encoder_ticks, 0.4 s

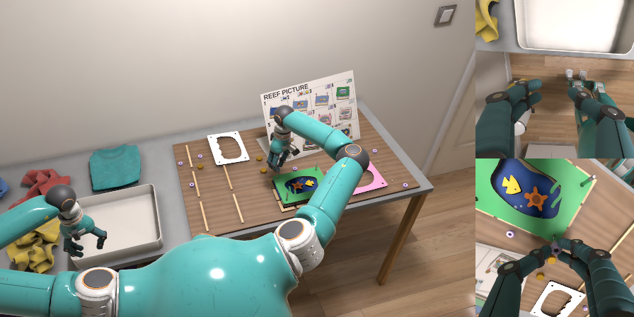R joints 82 73 -70 81 98 -84 -94, 526 -367 116, -1 6 -100, -50 87 6, 7, tips 0 -13 145, 12 12 146, -12 11 147. L joints 83 102 -62 138 -75 83 -33, 306 308 185, 0 0 -100, 0 -100 0, 38, tips 0 28 145, 12 -27 147, -12 -27 147. Torso joints 469. Base. Camera -429 10 1174, 69 -16 -71, -26 -96 -4
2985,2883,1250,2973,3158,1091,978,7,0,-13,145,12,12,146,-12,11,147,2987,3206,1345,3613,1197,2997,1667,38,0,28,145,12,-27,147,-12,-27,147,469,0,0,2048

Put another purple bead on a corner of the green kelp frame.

2959,2872,1247,2969,3145,1118,977,0,0,-5,142,12,8,144,-12,5,144,2987,3206,1345,3613,1197,2998,1667,38,0,28,145,12,-27,146,-12,-27,146,469,0,0,2048
